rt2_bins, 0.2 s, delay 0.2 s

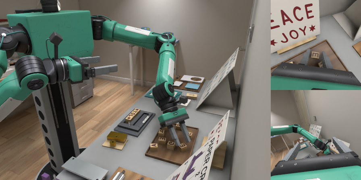R 545 -127 376, 28 96 -7, 96 -28 0, 110. L 739 64 48, 61 -26 -75, -39 -92 -1, 38. Base. Camera 1024 -542 562, -59 69 -41, 77 64 -3

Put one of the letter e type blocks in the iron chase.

0 128 128 128 128 128 128 0 128 128 126 128 128 128 167 128 128 128
